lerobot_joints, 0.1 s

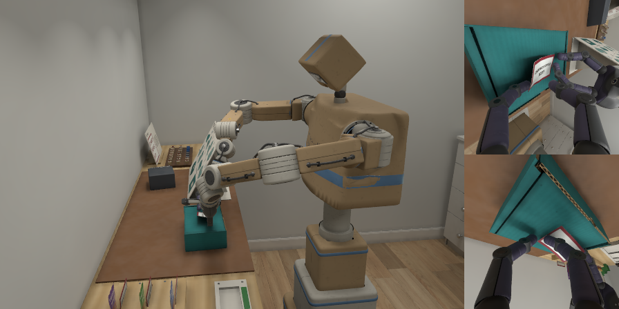R joints 90 19 -99 94 -51 -19 27, 496 -47 93, 42 37 -83, -67 74 0, 10, tips 0 -16 148, 0 11 147. L joints 93 23 -113 78 -25 29 -111, 475 36 110, 1 -72 -69, 0 -69 72, 29, tips 0 20 146, 0 -26 148. Torso joints 560. Base. Camera 489 1209 693, -8 -95 -30, -100 9 -3
{"right_j1.pos": 89.6, "right_j2.pos": 19.4, "right_j3.pos": -98.9, "right_j4.pos": 93.9, "right_j5.pos": -50.9, "right_j6.pos": -19.1, "right_j7.pos": 26.6, "right_grip.pos": 8, "right_thumb_x.pos": 0.0, "right_thumb_y.pos": -15.5, "right_thumb_z.pos": 147.6, "right_index_x.pos": 0.0, "right_index_y.pos": 11.1, "right_index_z.pos": 146.8, "left_j1.pos": 93.3, "left_j2.pos": 23.4, "left_j3.pos": -113.5, "left_j4.pos": 78.1, "left_j5.pos": -25.3, "left_j6.pos": 28.6, "left_j7.pos": -110.6, "left_grip.pos": 23, "left_thumb_x.pos": 0.0, "left_thumb_y.pos": 19.7, "left_thumb_z.pos": 145.7, "left_index_x.pos": 0.0, "left_index_y.pos": -25.9, "left_index_z.pos": 147.8, "t1.pos": 559.7, "forward.pos": 0.0, "left.pos": 0.0, "turn_left.pos": 0.0}

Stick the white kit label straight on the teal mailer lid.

{"right_j1.pos": 89.1, "right_j2.pos": 17.2, "right_j3.pos": -99.0, "right_j4.pos": 92.4, "right_j5.pos": -50.9, "right_j6.pos": -19.5, "right_j7.pos": 27.1, "right_grip.pos": 6, "right_thumb_x.pos": 0.0, "right_thumb_y.pos": -12.3, "right_thumb_z.pos": 146.5, "right_index_x.pos": 0.0, "right_index_y.pos": 11.0, "right_index_z.pos": 146.2, "left_j1.pos": 97.1, "left_j2.pos": 30.0, "left_j3.pos": -113.1, "left_j4.pos": 86.0, "left_j5.pos": -27.3, "left_j6.pos": 28.5, "left_j7.pos": -110.1, "left_grip.pos": 21, "left_thumb_x.pos": 0.0, "left_thumb_y.pos": 19.0, "left_thumb_z.pos": 145.7, "left_index_x.pos": 0.0, "left_index_y.pos": -23.4, "left_index_z.pos": 146.9, "t1.pos": 559.9, "forward.pos": -0.1, "left.pos": 0.1, "turn_left.pos": 0.0}
